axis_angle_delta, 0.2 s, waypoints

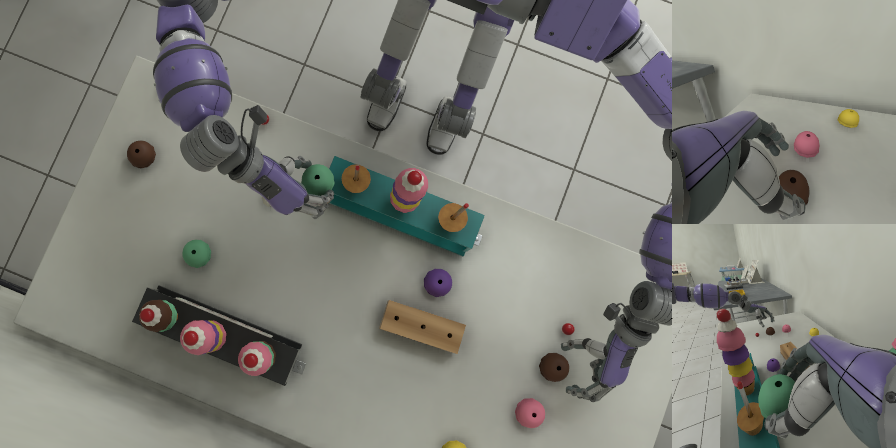R 482 -113 999, -44 35 -82, 62 78 0, 50, tips 15 14 124, 24 79 125, 6 79 125, -10 43 55. L 607 466 813, 28 -50 -82, -87 -50 1, 65, tips 15 -7 125, 24 -87 125, 6 -88 125, -10 -40 66. Base. Camera 695 16 2256, -12 -5 -99, -37 93 0

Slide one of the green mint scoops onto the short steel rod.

right position: -1.4 2.9 1.4; rotation: -0.03 0.07 1.00 7.0; gripper: 3.6; thumb: 0.1 1.3 -0.1; index: -0.1 -0.6 0.0; middle: 0.0 -0.6 -0.1; ring: 0.0 -0.1 0.1
left position: 0.0 0.0 0.0; rotation: -0.54 -0.02 -0.84 0.3; gripper: 6.5; thumb: 0.0 0.0 0.0; index: 0.0 0.0 0.0; middle: 0.0 0.0 0.0; ring: 0.0 0.0 -0.1
base: 0.0 0.0 0.0
